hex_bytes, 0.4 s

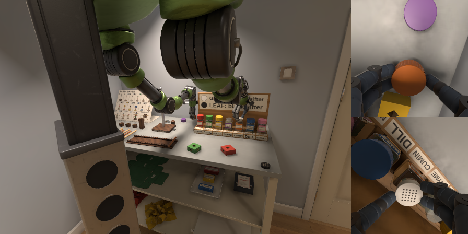R 398 356 1000, -8 100 5, -87 -5 -48, 33, tips 0 -27 145, 12 23 147, -12 22 146. L 122 421 1284, 0 100 0, 32 0 95, 40, tips 0 29 145, 12 -28 147, -12 -28 147. Base. Camera 478, -2 31 95, 100 6 0

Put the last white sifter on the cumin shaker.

7F980879C800800800AE680079380E80085980480084D803800800800800800800CCE800800800800800800800800800800800800
